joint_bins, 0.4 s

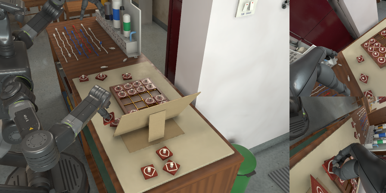R joints 120 85 -110 127 113 -58 -74, 380 -266 114, 40 -2 -92, -19 98 -10, 3, tips 15 37 124, 25 55 125, 6 56 125, -10 43 56, -22 42 50. L joints 118 38 -55 98 79 -116 54, 468 185 414, 0 0 -100, -100 0 0, 96, tips 15 12 123, 21 -106 124, 4 -106 125, -13 -107 122, -28 -104 102. Torso joints 203. Base. Camera 163 -1155 926, 33 72 -61, 91 -41 1

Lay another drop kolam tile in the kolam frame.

112 49 126 51 184 128 99 0 128 128 128 128 128 128 128 128 128 128 128 128 128 128 128 128 128 128 128 128 128 128 255 128 128 128 128 128 128 128 128 128 128 128 128 128 128 128 128 128 128 128
